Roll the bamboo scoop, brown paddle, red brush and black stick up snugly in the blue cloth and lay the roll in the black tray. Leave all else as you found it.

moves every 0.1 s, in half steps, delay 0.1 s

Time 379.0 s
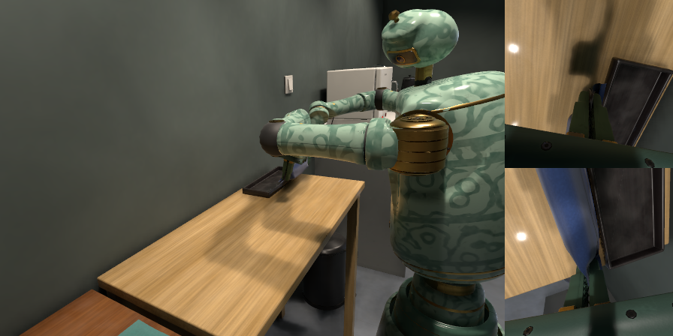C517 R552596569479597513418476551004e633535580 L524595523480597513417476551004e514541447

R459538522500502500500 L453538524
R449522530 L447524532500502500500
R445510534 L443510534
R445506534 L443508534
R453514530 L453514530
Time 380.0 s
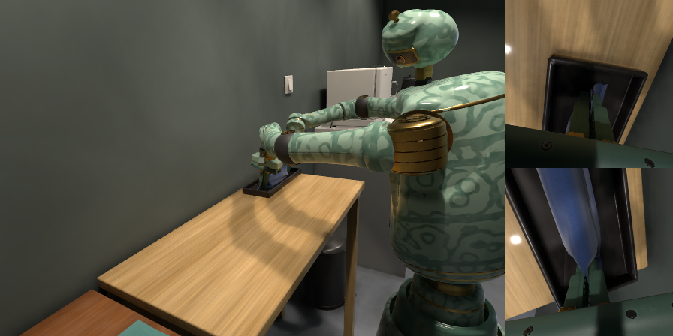C517 R531608582480597513418476553004e612541575 L501608536481597512418478552004e526550459

R488504509 L486504509
hold
hold
hold
hold
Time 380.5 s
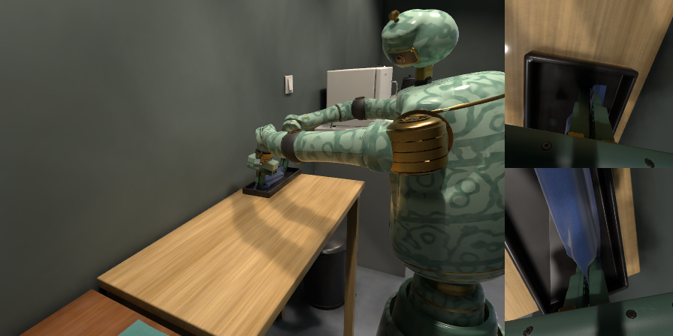C517 R528609583480597513418476552004e611542575 L499609538480597512418477552004e528550461

hold
R500498500500500500511 L500500498500500502512
hold
hold
hold
hold
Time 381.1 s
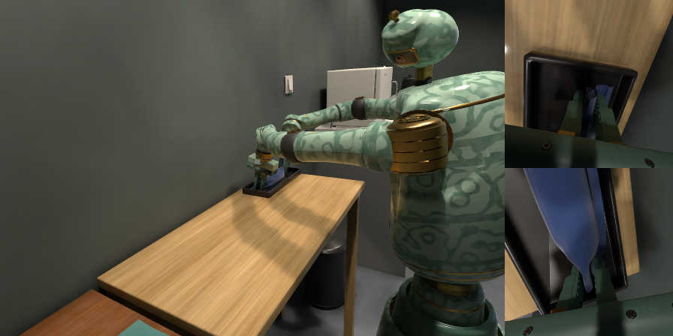C517 R528609583480597513418476553015e610542575 L499609537480597512418476552016e528550461

hold
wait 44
R502498498500500500517 L500498500500500500517
R502490498 L502490500
R502480498500500500525 L504482498500500500524
R504468498 L504468498
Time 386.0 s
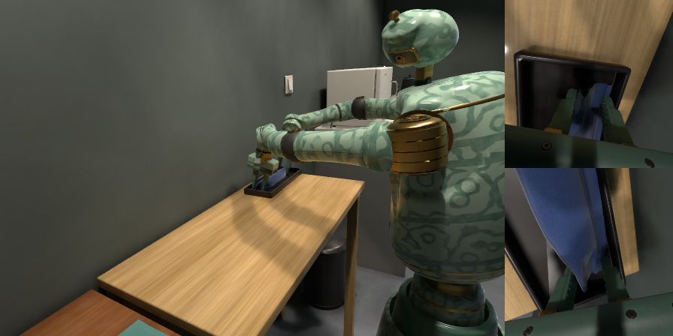C517 R528608583480597513418476553046e611541575 L499607537480597512418476552045e528549460

R506454496500500500508 L506454496502500500509
R510434494 L508434494
R518422491500500500516 L513422487500500500516
R543426486 L531426469
R569440479500500500517 L548438446500500498516
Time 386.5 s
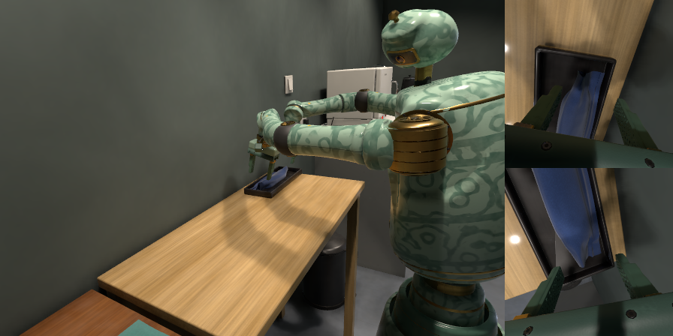C517 R533591582479597513418476553070e617532577 L503591534479597513418476552070e521542455

R589454474 L559452427e441468432
R599466472500500500516 L567464419498500498517
R603472472 L571470417
R599474472500502498507 L567472421496500498507
R579478477 L553478436
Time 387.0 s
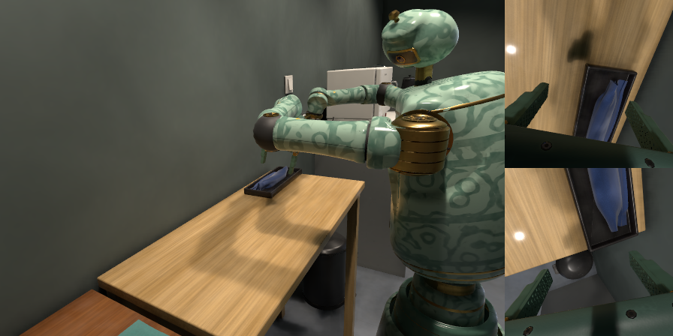C517 R558582575479597514419475553110e641529580 L519580515479597514418475552110e509533439

R553486484 L536486454
R528494493 L519494477
R510498498498500498500
hold
L502500498
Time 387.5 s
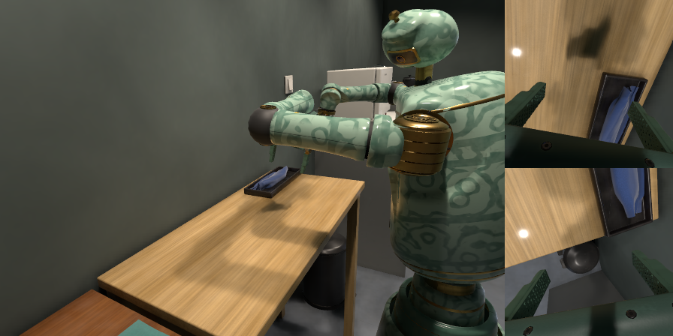C517 R565580573479597513419476553110e647529580 L524579509480597513418476552110e507530436

L502500498
hold
hold
hold
hold
